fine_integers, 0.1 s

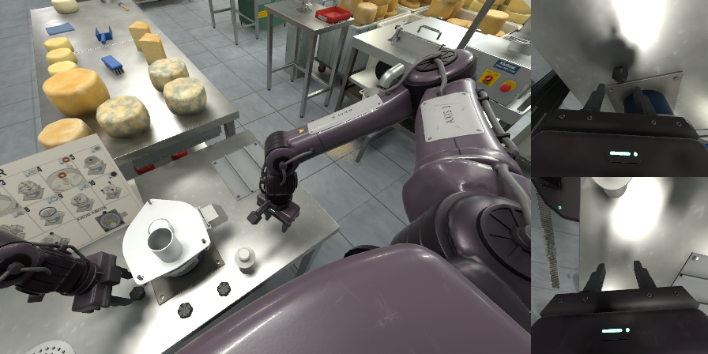R 363 -244 82, 0 0 -100, 95 31 0, 52. L 420 176 81, -7 -21 -97, 95 -33 0, 52. Base. Camera 118 -42 710, 51 -34 -79, -55 -84 0
36275,-24362,8234,-18507,-25371,17,5183,41952,17583,8135,24413,17395,-2760,5208,0,0,0

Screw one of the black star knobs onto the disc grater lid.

36302,-24361,8228,-18507,-25367,17,5183,41998,17695,5171,24523,17268,-2789,5208,19,3,-1
